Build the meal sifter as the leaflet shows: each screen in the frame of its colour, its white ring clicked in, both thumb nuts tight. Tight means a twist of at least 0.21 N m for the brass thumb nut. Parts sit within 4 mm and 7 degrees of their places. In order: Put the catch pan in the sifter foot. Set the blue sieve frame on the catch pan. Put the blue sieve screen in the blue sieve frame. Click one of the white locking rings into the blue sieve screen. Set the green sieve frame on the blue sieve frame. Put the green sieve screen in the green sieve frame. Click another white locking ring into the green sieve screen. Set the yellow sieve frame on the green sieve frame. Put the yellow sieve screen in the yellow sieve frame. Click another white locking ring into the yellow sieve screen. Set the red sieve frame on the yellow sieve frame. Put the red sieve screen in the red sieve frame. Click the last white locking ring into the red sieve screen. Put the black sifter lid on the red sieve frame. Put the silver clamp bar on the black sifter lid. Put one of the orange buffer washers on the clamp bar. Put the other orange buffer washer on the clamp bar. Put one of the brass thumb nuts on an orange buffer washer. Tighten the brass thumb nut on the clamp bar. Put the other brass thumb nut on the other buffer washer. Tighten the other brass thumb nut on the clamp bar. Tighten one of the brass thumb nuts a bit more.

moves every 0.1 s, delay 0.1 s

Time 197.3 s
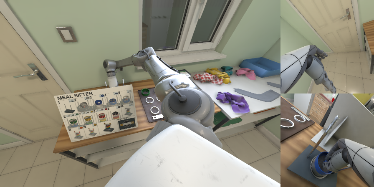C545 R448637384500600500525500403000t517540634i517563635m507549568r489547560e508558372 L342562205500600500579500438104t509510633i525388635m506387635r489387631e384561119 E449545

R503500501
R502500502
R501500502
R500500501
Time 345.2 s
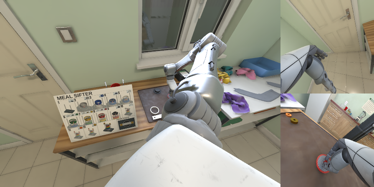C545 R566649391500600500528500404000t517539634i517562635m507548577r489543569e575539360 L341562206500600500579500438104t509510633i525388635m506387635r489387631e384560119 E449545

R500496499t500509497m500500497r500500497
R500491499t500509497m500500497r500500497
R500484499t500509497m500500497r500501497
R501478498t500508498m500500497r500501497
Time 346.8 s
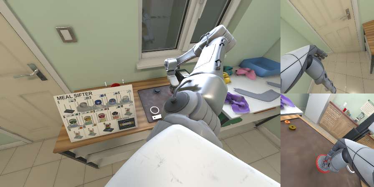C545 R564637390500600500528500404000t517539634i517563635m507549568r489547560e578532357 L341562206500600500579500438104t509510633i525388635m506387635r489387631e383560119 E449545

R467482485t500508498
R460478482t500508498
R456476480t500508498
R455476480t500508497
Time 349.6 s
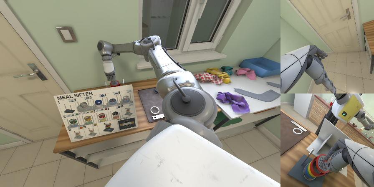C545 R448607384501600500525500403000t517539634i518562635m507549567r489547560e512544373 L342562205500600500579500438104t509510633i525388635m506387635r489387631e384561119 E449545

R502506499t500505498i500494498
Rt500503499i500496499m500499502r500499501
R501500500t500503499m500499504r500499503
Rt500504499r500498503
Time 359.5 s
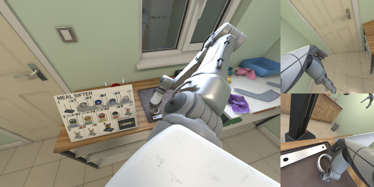C545 R525650352500600500433500425043t512509634i516588635m507547577r489543569e583529353 L341562206500600500579500438104t509510633i525388635m506387635r489387631e384560119 E449545

R501484499t501513499m500500497r500500497
R501479500t500513499m500500497r500500497
R501479500t500513499m500500497r500501497
R500482499t500513500m500500497r500501497
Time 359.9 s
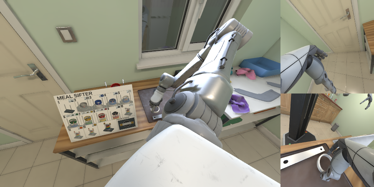C545 R525644352500600500433500425042t512509634i517588636m507547573r489544565e584525351 L341562206500600500579500438104t509510633i525388635m506387635r489387631e384560119 E449545

R500488499t500513500m500500497r500501497
Rt500513500m500500497r500501498
R501498500t500513499m500501498
Rt500513499m500501498r500502499
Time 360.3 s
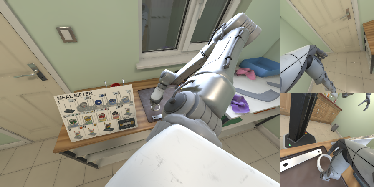C545 R525639352500600500433500425043t512509634i517588636m507547569r489545561e585522349 L341562206500600500579500438104t509510633i525388635m506387635r489387631e384560119 E449545

Rt500513499
Rt500513499
R500499501t501513499
R498493510500497500500t501513499
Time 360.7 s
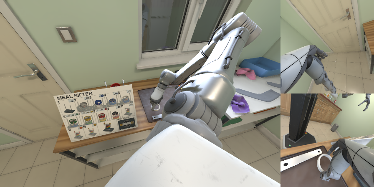C545 R525638352500600500433500425043t512509634i517588636m507548568r489547560e586522348 L341562206500600500579500438104t509510633i525388635m506387635r489387631e384560119 E449545

R495486522500494500500t501513499
R492479534500491500500t501513500
R491475542500489500500t501513500
R490473546500489499500t501513500
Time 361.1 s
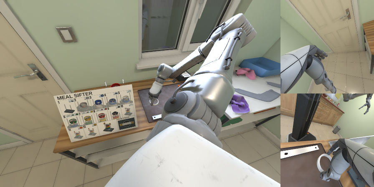C545 R522632364499600500441499419043t512509634i517588636m507548567r489547560e584523350 L341562206500600500579500438104t509510633i525388635m506387635r489387631e383561119 E449545

R489473546500488499500t501513499
R488472544500488499500t501513499
R486471542500487500500t501513499
R480468536501486500500t501513499
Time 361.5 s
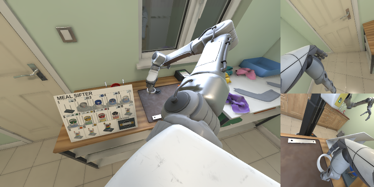C545 R518620383499600499456499410043t512510634i517588636m507548567r489547560e579528355 L341562206500600500579500438104t509510633i525388635m506387635r489387631e384561119 E449545

R473465529501485499500t501513500
R467463519501484499500t501513500
R462463509500483499500t501513500
R459464501500483499500t501513499e464503516
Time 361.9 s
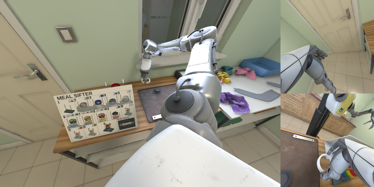C545 R506606394499600500477500403043t512509634i517588636m507548567r489547560e568533363 L341562206500600500579500438104t509510633i525388635m506387635r489387631e384560119 E449545

R456466496500484499500
R454471493501485499500
R452478491501486500500
R449484490500488500500
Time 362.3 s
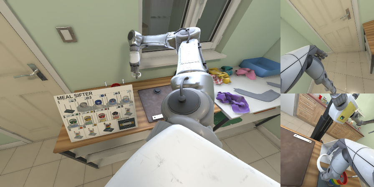C545 R487593392500600500500500400043t512510634i517588636m507548567r489547560e553534369 L342562206500600500579500438104t509510633i525388635m506387635r489387631e384561119 E449545

R448491490500489500500
R447499489500490500500
R448505488500491500500
R454516489500492500500
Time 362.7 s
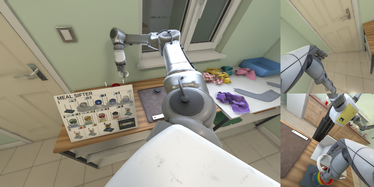C545 R465590388500600499516499401043t512510634i517588636m507548567r489547560e533537373 L342562206500600500579500438104t509510633i525388635m506387635r489387631e384561119 E449545

R460526490501493501500
R473534493501495501500
R486536496
R496530499
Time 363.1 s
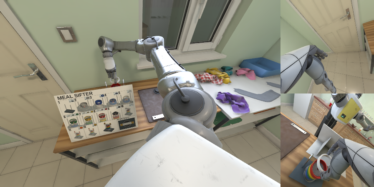C545 R450602385501600499525499403043t512510634i517588636m507548567r489547560e515544373 L342562205500600500579500438104t509510633i525388635m506387635r489387631e385561119 E449545

R500521499
R502512499
R502506499
hold
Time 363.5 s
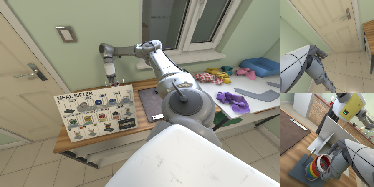C545 R449610384500600500525500403043t512510634i517588636m507548567r489547560e513549373 L342562205500600500579500438104t509510633i525388635m506387635r489387631e384561119 E449545

R501500500
hold
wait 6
R501502499
R502504499
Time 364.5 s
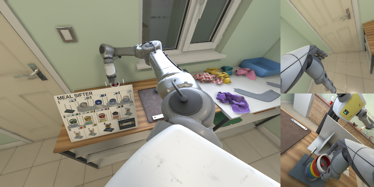C545 R449611385500600500525500403043t512510634i517588636m507548567r489547560e514549373 L342562205500600500579500438104t509510633i525388635m506387635r489387631e384561119 E449545

R502504499
R501503500
R501502500
R501502499t501510500i500490499
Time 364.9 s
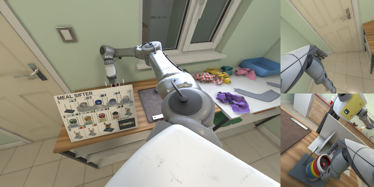C545 R449613385500600500525500403043t512510634i517588636m507548567r489547560e514550373 L342562205500600500579500438104t509510633i525388635m506387635r489387631e384561119 E449545

Rt500503500i500497500
Rt500499500i500501500
hold
Rt500499500i500501500
Ri500501500
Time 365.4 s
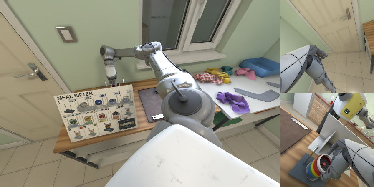C545 R449614384500600500525500403045t512508634i517590636m507548567r489547560e514551373 L342562205500600500579500438104t509510633i525388635m506387635r489387631e384561119 E449545

Rt499498500i500502500
hold
Ri500502500m500500501r500499501
R501497500i500503500m500499506r500498505
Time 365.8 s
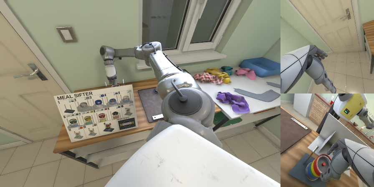C545 R449613384500600500525500403048t511506634i517592636m507548567r489547560e514551373 L342562205500600500579500438104t509510633i525388635m506387635r489387631e384561119 E449545

R501495500i500498500m500499513r500497511
R499495500t501504500i500495500
Rt501507500
R499498499t502510500i500495500
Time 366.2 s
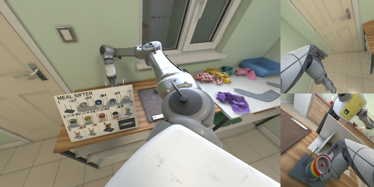C545 R449612385500600500525500403047t511506634i517591636m507547579r489544570e513550373 L342562205500600500579500438104t509510633i525388635m506387635r489387631e384561119 E449545

Rt500499500i500499500
Rt500503500i500493500m500500499r500500499
Rt500499500i500499500m500499500r500499500
Rt501504500i500496500r500499500
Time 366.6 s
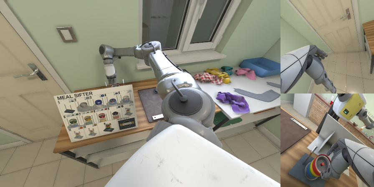C545 R448612385500600500525500403039t512512634i517586636m507547580r489544571e513550373 L342562205500600500579500438104t509510633i525388635m506387635r489387631e384561119 E449545

Rt501506500i500495500r500500501
Rt502509500
Rt501509500i499495500m500501500
Rt500502499i500495499m500501499r500500499
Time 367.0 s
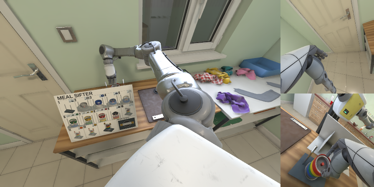C545 R448612385500600500525500403029t513518634i517580636m507546580r489543572e513550373 L342562205500600500579500438104t509510633i525388635m506387635r489387631e384561119 E449545

Rt500498500i500499500m500501500
Rt500499500
Rt500501500i500499500
Rt500507499i500493499m500500498r500500499
Rt501502500i499500500m500499500r500500501
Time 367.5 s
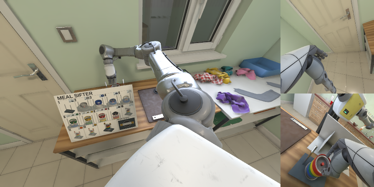C545 R448612385500600500525500403026t514521634i517578636m507547580r489543571e513550373 L342562205500600500579500438104t509510633i525388635m506387635r489387631e384561119 E449545

R501502500t500503500i500498500r500500501
R501506500t500499501i500504501m500500501
R501508499i500502500
R501507499
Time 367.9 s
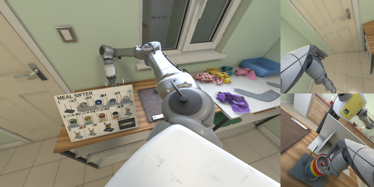C545 R448613385500600500525500403021t514524634i516575635m507547580r489543571e513551373 L342562205500600500579500438104t509510633i525388635m506387635r489387631e384561119 E449545

R501505499
R502503500e497498499
R502503500e497499499
Ri500501500
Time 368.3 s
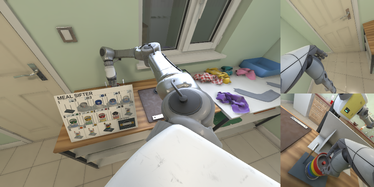C545 R448615385500600500525500403022t514524634i516577635m507547580r489543571e512551373 L342562205500600500579500438104t509510633i525388635m506387635r489387631e384561119 E449545

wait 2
Ri500502501
Rt501503500i500498500
R502502499t501505500i500496500
R502499499t500503499i500497499
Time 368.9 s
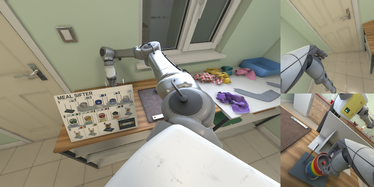C545 R448615385500600500525501403022t514524634i517577636m507547580r489543571e512550373 L342562206500600500579500438104t509510633i525388635m506387635r489387631e384561119 E449545

R502496499t501509499i501493499m500500498r500500498
R501489500t501512497i501489497m500500496r500500497
R501480500t501511498i501489498r500500497
R504470500500499500500t499505499i500495499
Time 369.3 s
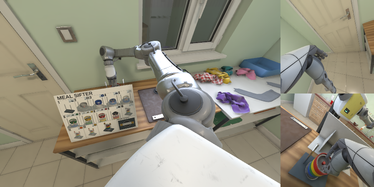C545 R448613385500600500525500403010t516532633i517569634m507547578r489543570e513549373 L342562205500600500579500438104t509510633i525388635m506387635r489387631e384561119 E449545

R509457501500498500500t497491501i499509502m500500501r500500501
R520454504500497500500t496479502i498522502m500500502r500500502
R534460508500495500500t496477502i499524502m500499503r500500503
R546474511499493499500m499500502
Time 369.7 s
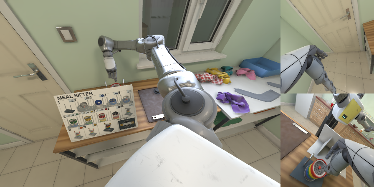C545 R452597386499600501527501404016t515528633i517573635m507547577r489543569e517542373 L342562205500600500579500438104t509510633i525388635m506387635r489387631e384561119 E449545

R552485513499491499500t499492500m499500502e532483498
R555496512500490499500e533483497
R556504510500488499500e534488496
R555511506500485499500
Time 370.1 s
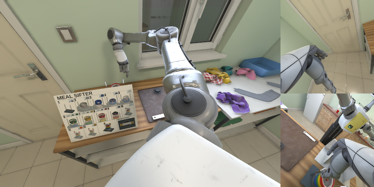C545 R472590391499600500539501408040t512513634i516589636m506547580r489543571e532534373 L342562205500600500579500438104t509510633i525388635m506387635r489387631e384560119 E449545

R552519502499483499500
R548525498499482499500
R543529496500481499500
R540530495500480500500
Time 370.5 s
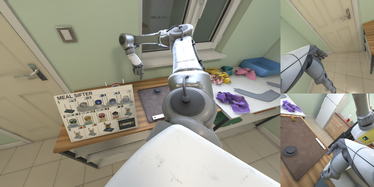C545 R494597392500600500559500420040t512512634i516589636m506547580r489543571e546532370 L342562205500600500579500438104t509510633i525388635m506387635r489387631e384561119 E449545

R538530496500481500500
R536530499500481499500
R535530504500481499500
R534530510500481500500
